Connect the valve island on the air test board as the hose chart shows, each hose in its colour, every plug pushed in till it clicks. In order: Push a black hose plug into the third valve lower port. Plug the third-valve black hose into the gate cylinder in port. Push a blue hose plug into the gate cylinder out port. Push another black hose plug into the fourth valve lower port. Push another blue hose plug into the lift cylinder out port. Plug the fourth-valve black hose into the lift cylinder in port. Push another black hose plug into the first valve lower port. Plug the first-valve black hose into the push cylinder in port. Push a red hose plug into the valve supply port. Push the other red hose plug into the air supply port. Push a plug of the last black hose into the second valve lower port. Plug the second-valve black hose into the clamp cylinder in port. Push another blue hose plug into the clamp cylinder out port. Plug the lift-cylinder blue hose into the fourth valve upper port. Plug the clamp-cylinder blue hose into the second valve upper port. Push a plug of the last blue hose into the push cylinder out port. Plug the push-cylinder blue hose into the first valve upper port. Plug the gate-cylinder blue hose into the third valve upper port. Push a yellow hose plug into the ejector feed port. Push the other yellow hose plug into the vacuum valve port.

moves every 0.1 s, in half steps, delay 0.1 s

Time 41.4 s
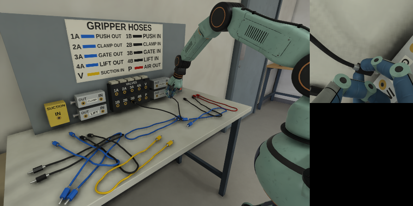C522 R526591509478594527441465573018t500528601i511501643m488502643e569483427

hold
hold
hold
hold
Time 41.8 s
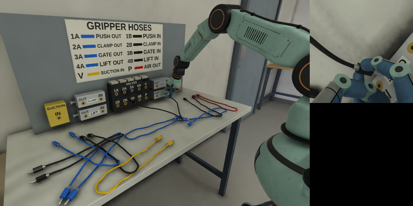C522 R525592509478593528441464572018t500528601i512501643m488502643e568483427

hold
R504492507
R509484516
R511484522
R509490522
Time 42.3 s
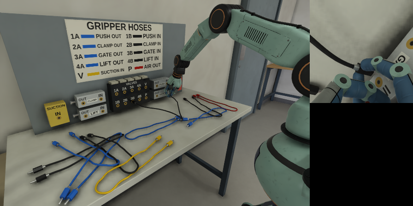C522 R526590511478593528441464572018t500528601i512501643m488502643e569483427

hold
R501498504
hold
hold
hold
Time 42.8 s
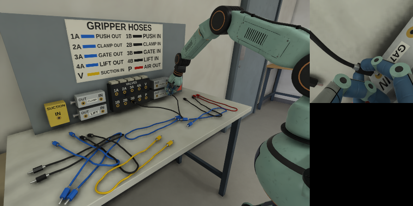C522 R527589514478593528441464572018t500528601i512501643m488501643e570484428

hold
hold
hold
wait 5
R499502503
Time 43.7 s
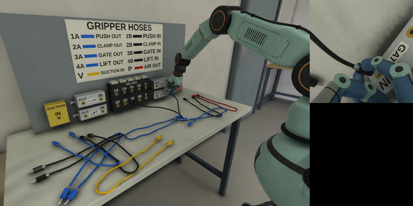C522 R527589514478593528441464572018t500528601i512501643m488502643e570484428

R496504508
R497506509
R498506507
R499502504
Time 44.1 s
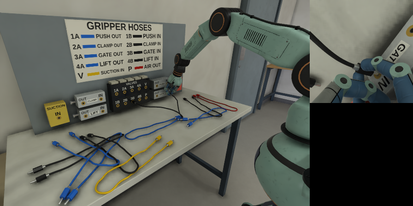C522 R527589515478593528441464572018t500528601i512501643m488502643e570486429

R499502504
R499502504
R499504504
hold
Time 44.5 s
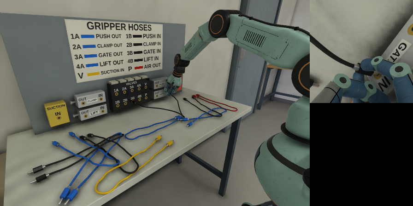C522 R527590516478593528441464572018t500528601i512501643m488502643e570488429

R501502504
R500500500
hold
hold
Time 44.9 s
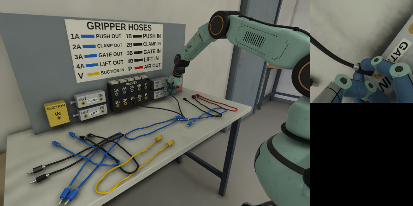C522 R527590517478593528441464572018t500528601i512501643m488502643e570488430

hold
hold
hold
R499498503501498502500
R497496503503498503500
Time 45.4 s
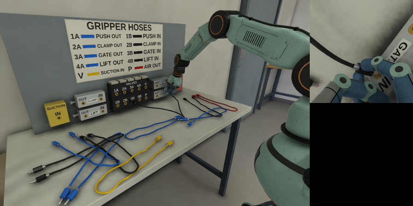C522 R527590517477593528441464572018t500528601i512501643m488502643e570488430

R497496503506500504500
R498494501506500506500
R498494501504500505500
hold
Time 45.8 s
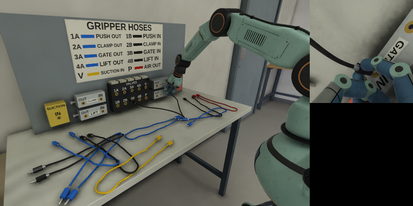C522 R526589517474591531442459570018t500528601i512501642m488501643e570486429

hold
R501498502503500501500
R501496504
R498496507
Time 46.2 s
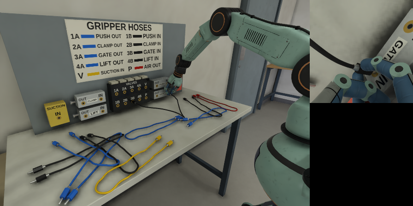C522 R526589517473591532442458570019t500528601i512501642m488501642e570486429

R495496510
R491496511
R489496512
R488498514
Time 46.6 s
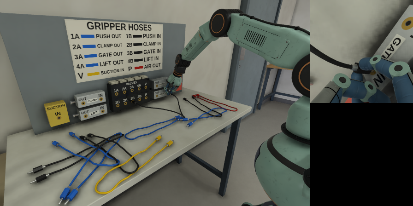C522 R526589518474591532442459570019t500528601i512498641m488498641e570487429

R491498511
R492496509
hold
R499498503
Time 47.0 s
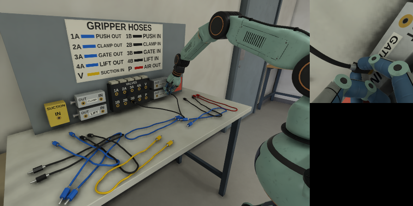C522 R525589520474591532442459570020t500528601i512496641m488496641e570489430

R502498499
R501498497
R500498500
hold
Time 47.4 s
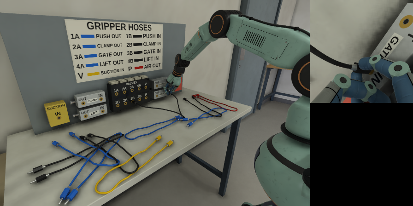C522 R525589519473591532442458570019t500528601i512497642m488498642e570488430

hold
Rt500500501i498504498m501503498
Ri509505499m491505499
Rt500500499
R500500500i509505498m491505498
R500502500500502500500t500500499i508509503m492508503
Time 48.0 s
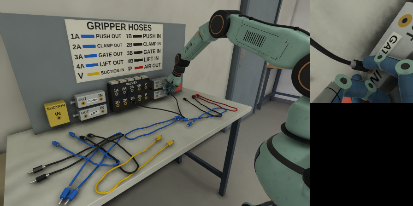C522 R525588520473591533442458570028t500528601i519502640m482502640e570488430

Ri502508505m497508505
Rt500500501i498505505m502505505
Ri497503504m503503504
Rt500500501i497501502
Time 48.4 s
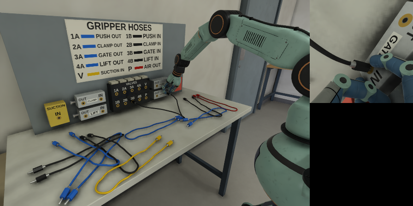C522 R525588520474591533443458570035t500528601i522510645m478510645e570488430

Rt500500501
Ri498502501
Ri498502501
R501500497i498503501
R506502492503500501500
R513504483503500503500i499502499
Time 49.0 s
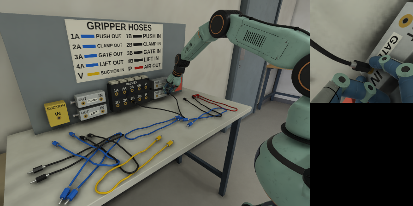C522 R525588519474591533443458570033t500528602i519512647m480511647e570487430

R518504477504500505500i501499499
R518506477503500503500
R511504488503500501500i502498500
Ri501499500
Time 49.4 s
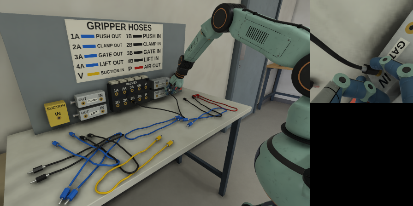C522 R528589515471589536444454569033t500528602i519512646m480511647e571482428

R500500500
hold
Ri491495500m509496500
Ri490494500m510495500
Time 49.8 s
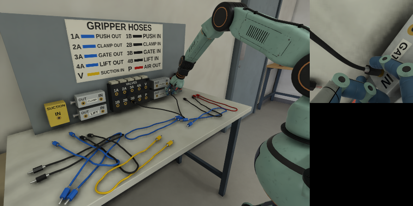C522 R528590514471589536444454569033t500528602i520511647m480511647e572481428

Ri489494500m511494500
Ri490494498m509494498
Ri487493496m512493497
Ri485493495m514494495
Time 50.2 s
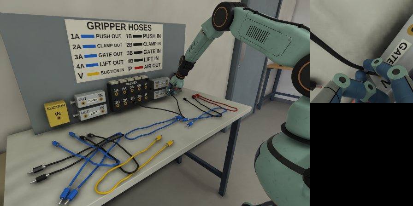C522 R528590514471589536444454569018t500528602i510505647m490505647e572481428

Ri483493492m516494493
R502502499i480493489m520495490
Ri480495488m522496487
Ri480498489m522498488
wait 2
R499500503
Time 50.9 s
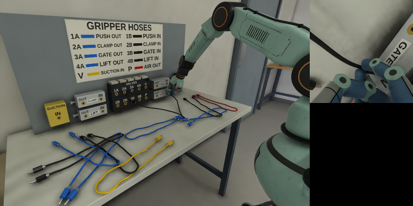C522 R529589515471589536444454569016t500528602i509504648m492503648e572481428

R494498508
R491496511
R490496516
R487496517
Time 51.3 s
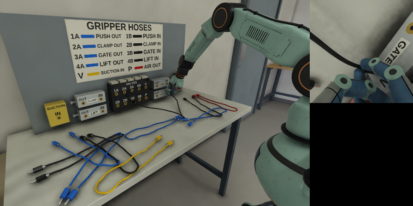C522 R528589515471589536444454569015t500528602i510501647m492500647e571482428

R485496520t500500499i492507497m505507498
R487496519i488513496m507514498
R489496518t500500501i488513495m506516497
R487500519t500500501m506516499
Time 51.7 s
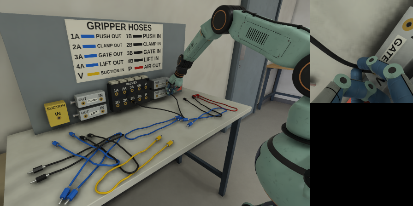C522 R527588517471589535444455569016t500528602i510496645m491496644e571484429

R487502517i487512497m506516500
R487498513i486512499m507515503
R485496513
R486494515
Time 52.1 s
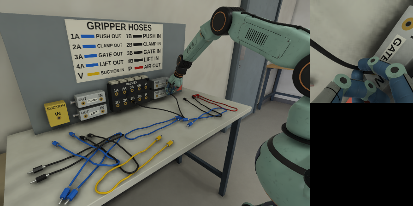C522 R526589518472589535444455569016t500528603i509497644m490498643e571485429

R488494514
hold
hold
R497498505
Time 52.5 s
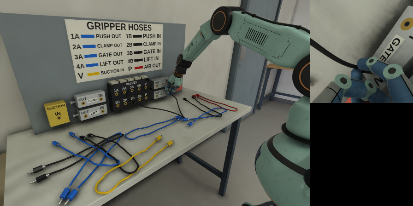C522 R526588517472590535444455570016t500529602i509497645m490497645e571485429

R507502496
R511504490
R511504490
R507504496i495497497m506497497
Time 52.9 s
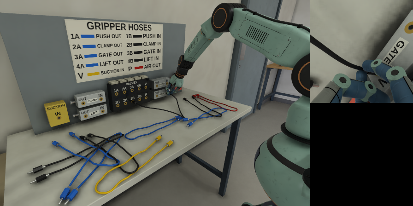C522 R528589515471589536444454569019t500529602i509507648m490507648e571482428

R504502499i492490494m510490494
Rt500500499i489485490m512486492
R502500499m510490494
Ri490490493m507493496
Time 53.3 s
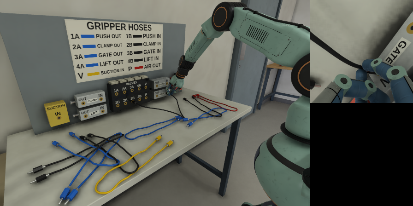C522 R528589515471589536444454569016t500528602i510504647m492504646e572481428

Ri504499497m496500498
Ri510504499m490505499
Rt500500501i510505499
Ri510508502m489508501
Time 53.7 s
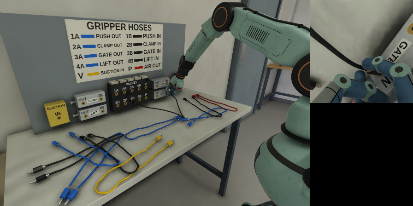C522 R529590515471589536444454569022t500529602i515504645m487505645e572481428

Ri504506502m494506502
Ri501504501
Rm500501501
Ri499501500
hold
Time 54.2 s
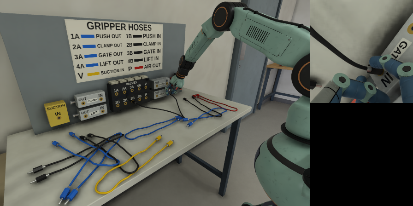C522 R529589515471589536444454569034t500529603i520511646m480511647e572481428

hold
R508484472494506502500
R516468440488516502500
R516464419480534502500
R511472410469552502500
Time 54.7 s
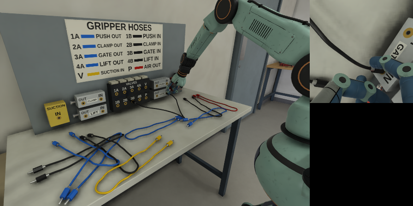C522 R531585506473590533451457576033t500528603i520512647m480511647e572475424

R502480411466558500500
R496488417470560497500
R490496423475560494500
R486500425480560490500
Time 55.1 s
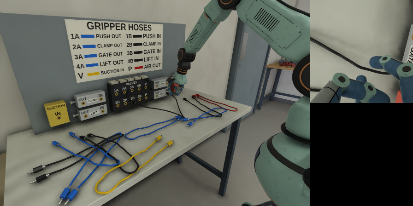C522 R531581487484596522490476597033t500529603i520512647m480511647e571464416

R485500427486560488500
R485500429489560487500
R485500427495560485500
R484498425503558482500
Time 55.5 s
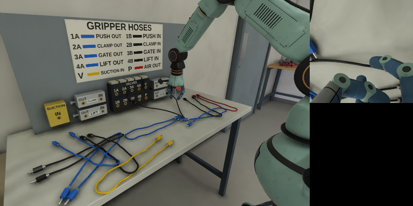C522 R528582471501599516533485593033t500529603i520512647m481511647e565461409

R485500421509556482500
R483502417514552485500
R482502411518548486500
R481502409521540487500
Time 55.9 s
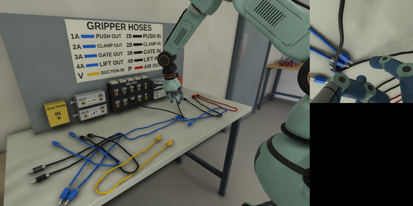C522 R524582453519596519564473572033t500529603i520512647m481511647e557459401

R483502417516524491500
R486504433507510496500
R494502462
hold
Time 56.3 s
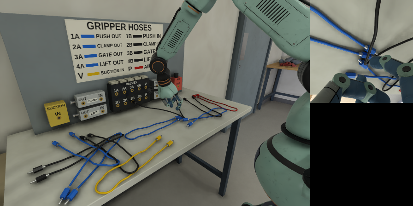C522 R521582437528593525572463558033t500529603i520512647m481511647e551458392

hold
hold
R501524483487500500500
R503546465475502500500
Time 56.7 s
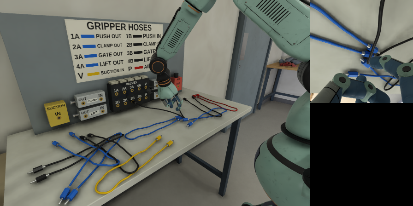C522 R521582436528593523572464559033t500528603i520512647m481511647e551458391

R504556467473502500500
R502556474475500502500
R501548485484500501500
R500536494
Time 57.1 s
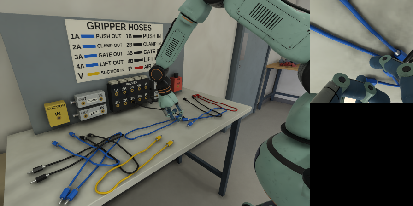C522 R522595429528596505573475564033t500529603i520512647m481511647e547464395

R499520498
R500506500
hold
hold
R502502499
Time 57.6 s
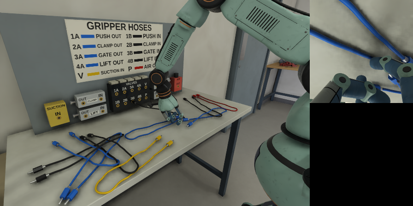C522 R522598428528596505573476564033t500529603i519512646m481511647e546467397

R501500497
R495500485
R488502470
R484502463
R481502462
